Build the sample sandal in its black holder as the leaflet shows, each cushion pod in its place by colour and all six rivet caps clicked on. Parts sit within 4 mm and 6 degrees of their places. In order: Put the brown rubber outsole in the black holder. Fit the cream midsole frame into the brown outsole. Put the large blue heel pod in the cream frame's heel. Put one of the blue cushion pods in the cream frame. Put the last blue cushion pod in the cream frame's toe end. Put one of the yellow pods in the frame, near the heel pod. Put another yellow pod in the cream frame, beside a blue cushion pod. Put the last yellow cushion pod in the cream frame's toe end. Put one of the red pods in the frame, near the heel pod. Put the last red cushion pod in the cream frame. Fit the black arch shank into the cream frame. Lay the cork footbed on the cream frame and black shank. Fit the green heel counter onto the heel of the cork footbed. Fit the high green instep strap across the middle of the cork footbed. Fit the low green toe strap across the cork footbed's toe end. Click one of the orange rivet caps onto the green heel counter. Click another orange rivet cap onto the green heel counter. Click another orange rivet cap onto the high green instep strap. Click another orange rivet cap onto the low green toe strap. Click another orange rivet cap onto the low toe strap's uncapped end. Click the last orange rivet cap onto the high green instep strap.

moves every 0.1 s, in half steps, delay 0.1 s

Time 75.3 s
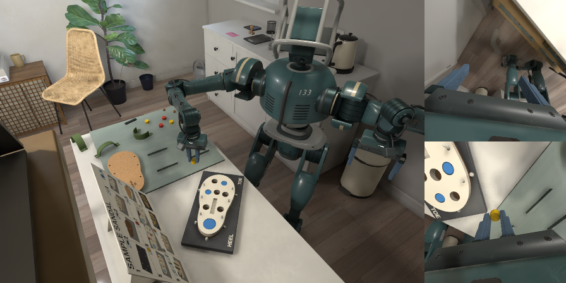C539 R481695450500600501402500517021e455652522 L621659406500600500417500556110e689634419

R550498403
R550500401498502500500e527502393
R550502401
R550504403
R550508403
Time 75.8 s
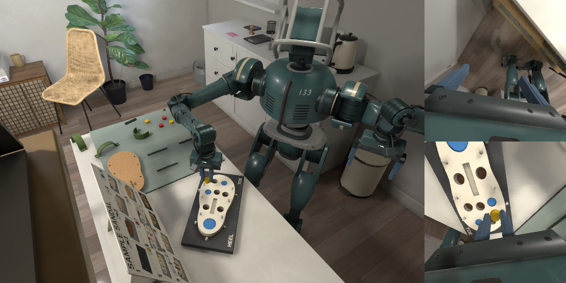C539 R495695423500600501402500518021e464654493 L621659406500600500417500556110e689634419

R545516409
R541522418
R529528442
R514528466
R505520485
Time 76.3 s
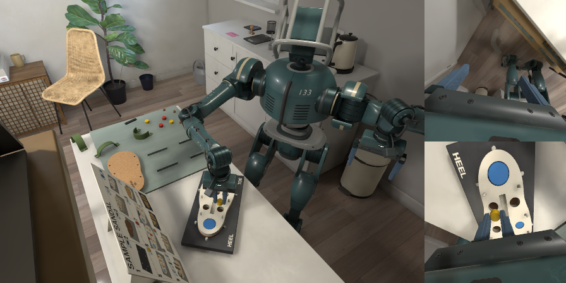C539 R503701407500600501402500518021e476655476 L621659406500600500417500556110e689634419

hold
hold
hold
R500502500
R498506500
R498510502
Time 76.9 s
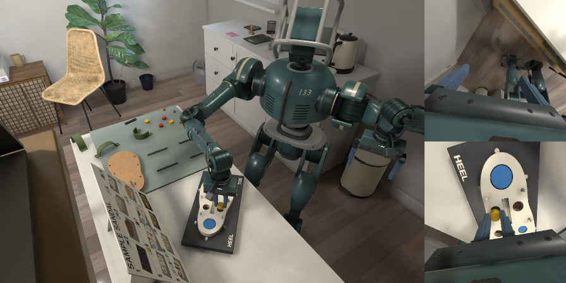C539 R503703406500600500402500518021e477656476 L621659406500600500417500556110e689634419

R500510502
R500510500
R500510500
R500510500
R500510500
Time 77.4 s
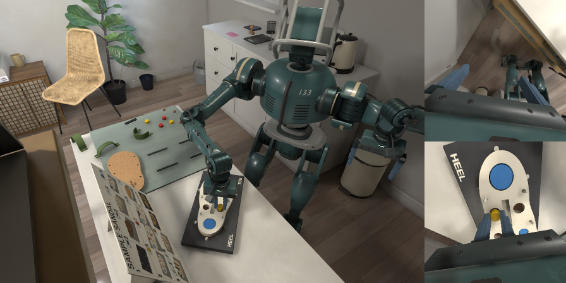C539 R503706407500600500402500518021e477657477 L621659406500600500417500556110e689634419

R500510500
R500510500
R500510502
hold
R499506504502500500510
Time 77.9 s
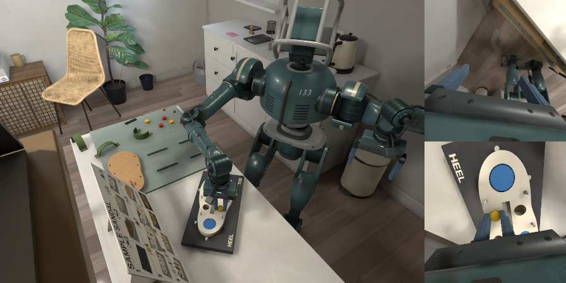C539 R503707406500600499402500518021e477658477 L621659406500600500417500556110e689634419

R499506504502500500508
R500504502
hold
hold
hold
R500488498
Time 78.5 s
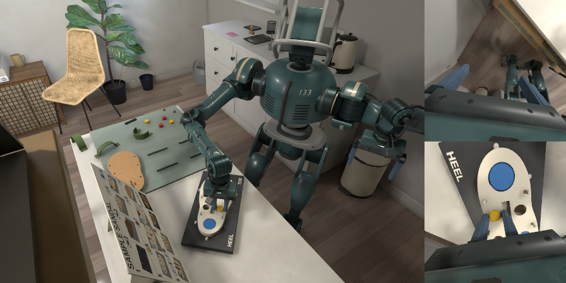C539 R503707407500600500402500518030e477658477 L621659406500600500417500556110e689634419

R500478498
R500478500
R500486500
R500492500
hold
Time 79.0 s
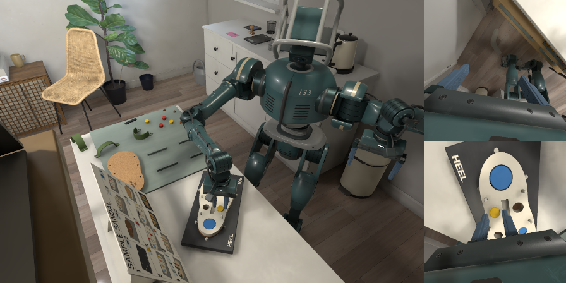C539 R503703406500600500402500518030e477656476 L621659406500600500417500556110e689634419

hold
R500500500500500500471
hold
hold
hold
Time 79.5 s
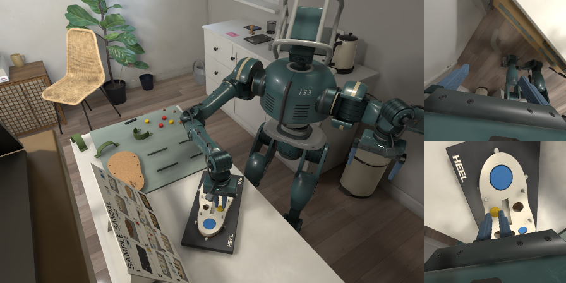C539 R503703406500600500402500518002e477656476 L621659406500600500417500556110e689634419

hold
hold
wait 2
R500504500
R500506500
R500508500e498496502
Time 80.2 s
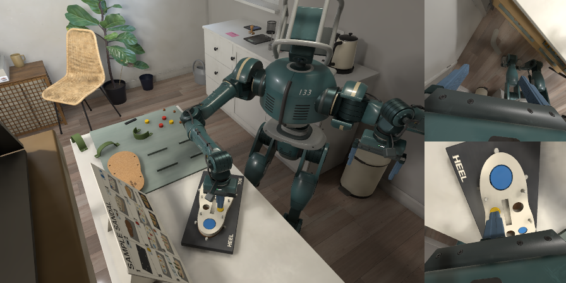C539 R503704406500600500402500518000e477656476 L621659406500600500417500556110e689634419

R500510500
R498510500
R500510500
R500508500
R500508500
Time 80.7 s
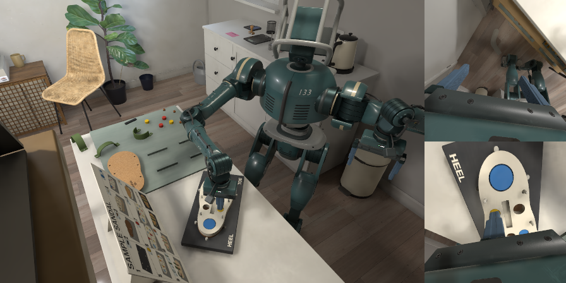C539 R503706406500600500402500518000e477657476 L621659406500600500417500556110e689634419

R500510500
R500510500
R500506500
hold
R500504500
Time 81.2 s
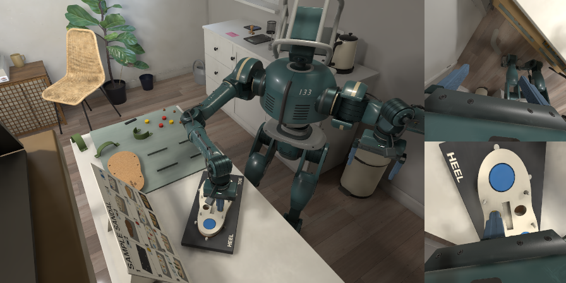C539 R503708406500600500402500518000e477657477 L621659406500600500417500556110e689634419

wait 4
R500488500
R499474504
R493464517
R483464536
R472470564
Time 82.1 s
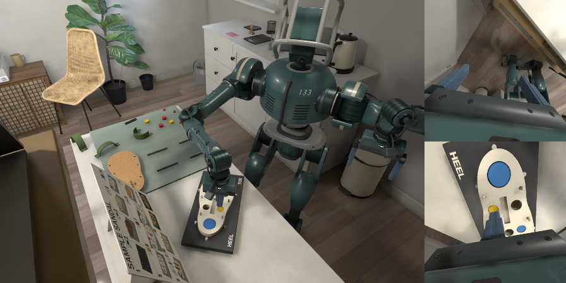C539 R501700412500600500402500518000e473655480 L621659406500600500417500556110e689634419

R464476585500500500536
R460484596
R457488602
R457492602e456490600
R457496602
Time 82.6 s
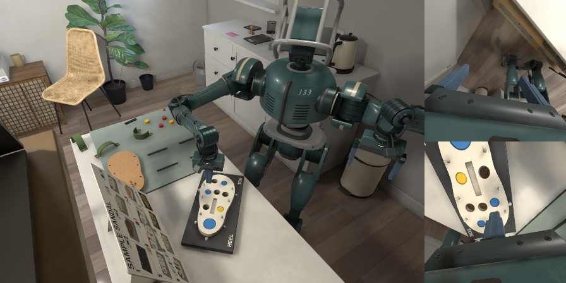C539 R490696436500600499402500518007e460654504 L621659406500600500417500556110e689634419

R457496602
R457498602
R457500602
R457500602502498500500
R457500602
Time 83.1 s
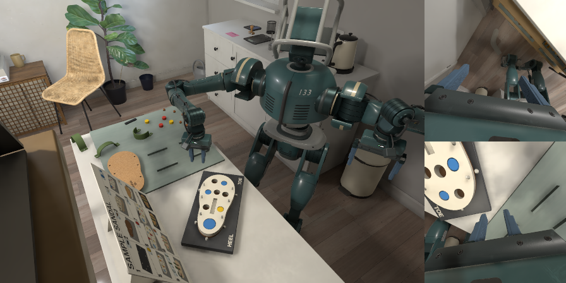C539 R477696467499600500402499517036e455650535 L621659406500600500417500556110e689634419

R457502602
R457504602
R458504600
R458504600
R457504602
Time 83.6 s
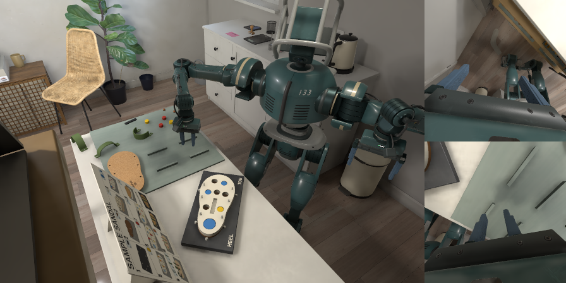C539 R467697492500600500402500517036e464637567 L621659406500600500417500556110e689634419

R457506602500498500500
R459508600e568450573
R458508600
R458510600
R457512602
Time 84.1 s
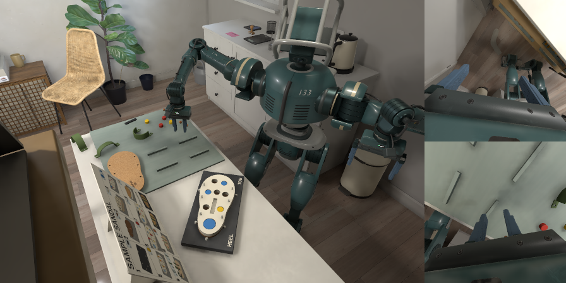C539 R455699520500600499401500517036e483622587 L621659406500600500417500556110e689634419

R457512602
R458514600e546484527
R458518598
R461522594
R464524585
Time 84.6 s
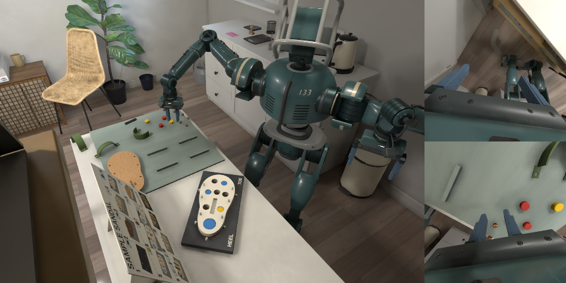C539 R443703547500600499401500517036e494617594 L621659406500600500417500556110e689634419

R475526560
R485526538
R493516517
hold
R500500500
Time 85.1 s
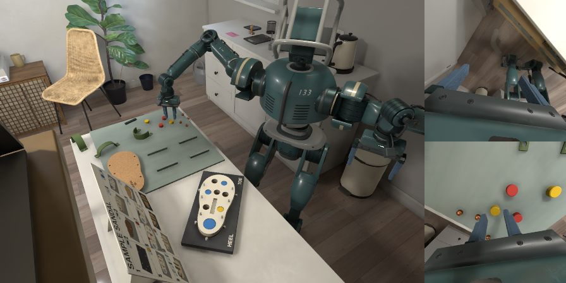C539 R439708557500600500401500517036e495618594 L621659406500600500417500556110e689634419

hold
R500502500
R500514498
R500526498
R500528498
R500522500
R500512500
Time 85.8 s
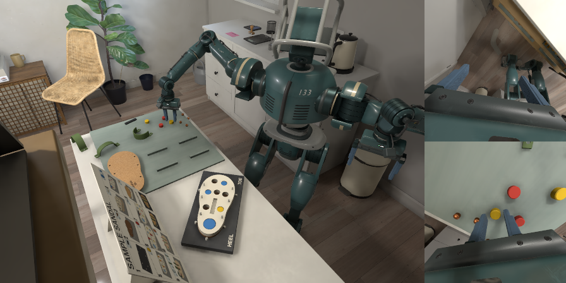C539 R439714557500600500401500517036e492619593 L621659406500600500417500556110e689634419

hold
hold
R500500500500500500482
hold
hold
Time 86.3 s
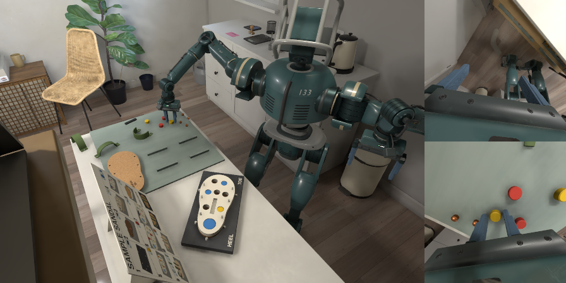C539 R439714557500600500401500517025e492619593 L621659406500600500417500556110e689634419

hold
hold
hold
hold
R500490500
R500478498
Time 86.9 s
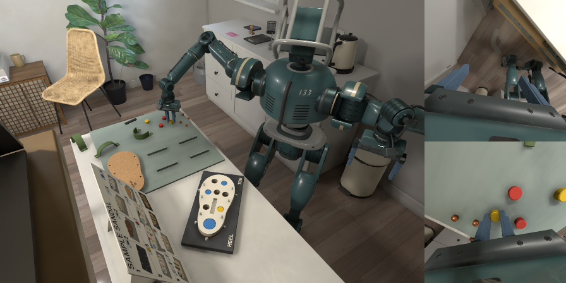C539 R439713557500600500401500517021e492619593 L621659406500600500417500556110e689634419

R507472485
R514468468e508496503
R524468443e500500500
R533472421e485502491
R539476409e478504488
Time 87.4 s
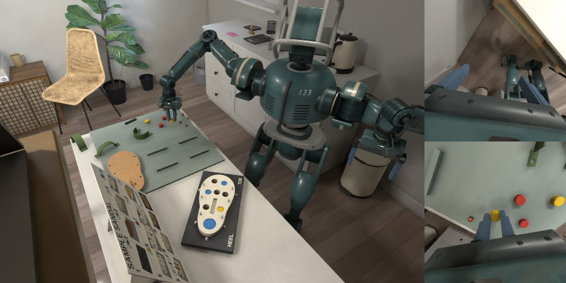C539 R444705545499600500401499517021e493618593 L621659406500600500417500556110e689634419

R541480408e469512482
R541482406e461518479
R540484404e452524471
R542488404e447530466
R542488404
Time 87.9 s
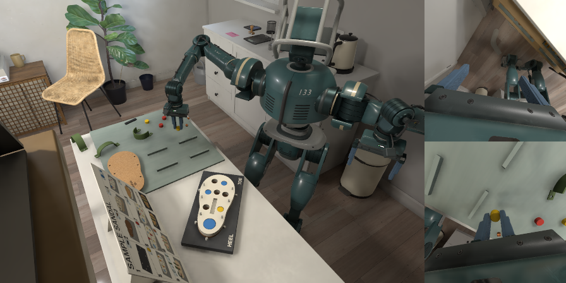C539 R456701519499600500401499516021e481623586 L621659406500600500417500556110e689634419

R542488404
R544492404500502498500
R544492404
R544492404
R544494404
